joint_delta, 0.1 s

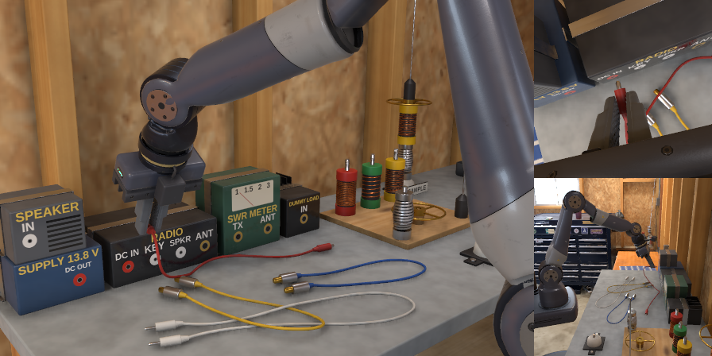R joints -2 28 84 -18 43 37, 600 -27 971, 43 -19 -88, -42 -91 0, 11. Torso joints 433. Camera 42 581 1256, 49 -83 -26, -86 -51 0

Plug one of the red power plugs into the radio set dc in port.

R498502498521488459489
